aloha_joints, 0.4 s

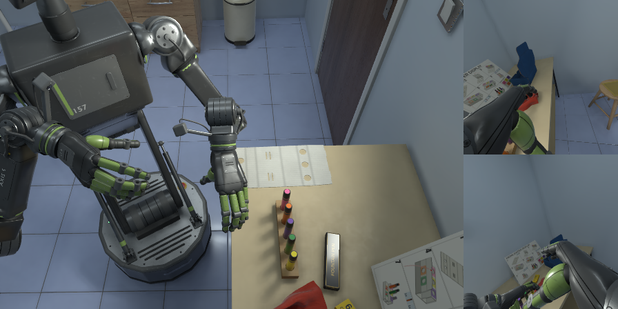R joints 57 21 -34 139 33 -86 95, 415 18 434, 27 84 -46, 94 -13 30, 96, tips 15 -12 123, 21 106 124, 4 106 125, -13 107 122, -28 104 102. L joints 28 20 -10 127 36 -98 34, 466 136 220, 9 -37 -92, -99 8 -13, 96, tips 15 28 114, 21 -121 114, 4 -122 116, -13 -122 112, -28 -117 93. Torso joints 424. Base. Camera 832 -1 967, -52 27 -81, 50 87 -3
[0.489, 0.355, -0.170, 2.223, 0.623, -1.706, 0.599, 1.00, 0.015, 0.028, 0.114, 0.021, -0.121, 0.114, 0.004, -0.122, 0.116, -0.013, -0.122, 0.112, -0.028, -0.117, 0.093, 1.002, 0.358, -0.592, 2.422, 0.567, -1.506, 1.657, 1.00, 0.015, -0.012, 0.123, 0.021, 0.106, 0.124, 0.004, 0.106, 0.125, -0.013, 0.107, 0.122, -0.028, 0.104, 0.102, 0.424, 0.000, 0.000, 0.000]

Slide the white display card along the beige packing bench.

[0.489, 0.355, -0.170, 2.221, 0.624, -1.704, 0.598, 1.00, 0.014, 0.028, 0.114, 0.021, -0.121, 0.114, 0.004, -0.121, 0.115, -0.013, -0.122, 0.111, -0.028, -0.118, 0.091, 1.002, 0.358, -0.593, 2.421, 0.567, -1.505, 1.656, 1.00, 0.015, -0.012, 0.123, 0.021, 0.106, 0.124, 0.004, 0.106, 0.125, -0.013, 0.107, 0.122, -0.028, 0.104, 0.102, 0.424, -0.083, 0.083, -0.191]
